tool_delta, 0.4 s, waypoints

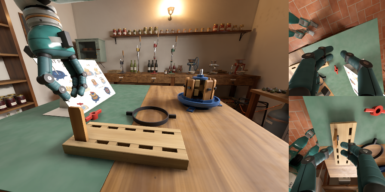R -188 72 263, 20 98 -6, 16 3 99, 18, tips 0 -18 146, 12 17 147, -12 17 146. L -376 -19 189, -5 100 -4, -84 -2 55, 18, tips 0 18 146, 12 -17 147, -12 -17 146. Base. Head -27 17. Camera 243, 0 30 96, 100 0 0

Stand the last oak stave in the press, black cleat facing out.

R501495520502500501501t500500500i500501499m500500500 L500500500500500500499i500500500m500500500
